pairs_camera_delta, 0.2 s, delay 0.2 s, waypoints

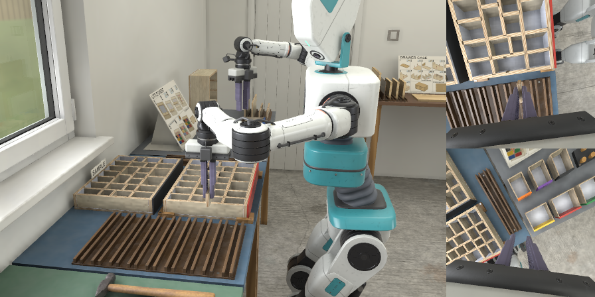R 81 -174 1873, 0 95 32, 71 -22 67, 30. L -44 138 1368, 0 95 31, 99 5 -15, 9. Base. Camera 666, 0 -95 -32

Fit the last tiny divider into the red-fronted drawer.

R: position x=+0 y=+0 z=-1 rotation rx=-0.1 ry=+0.0 rz=+0.0 | L: position x=-20 y=-18 z=+72 rotation rx=+0.5 ry=-0.7 rz=+0.0 grip=-9
